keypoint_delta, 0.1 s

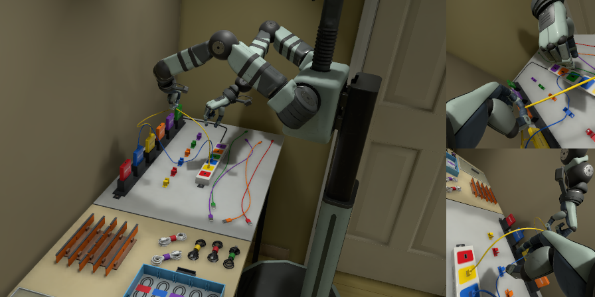R 25 742 1614, -15 98 -15, -93 -19 -31, 14, tips 13 20 105, 13 58 105, 5 36 62, -9 34 55. L -120 698 1624, 1 100 0, -24 0 -97, 0, tips 15 -33 91, 16 -44 92, 6 -38 53, -8 -36 47. Base. Camera 945, 4 46 89, 100 -10 0

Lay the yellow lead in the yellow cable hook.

R494476495500501518496499505t500500500i500500500m500500499r500500499 L500500500t501493496i501507496m500501501r500501501 B500500500
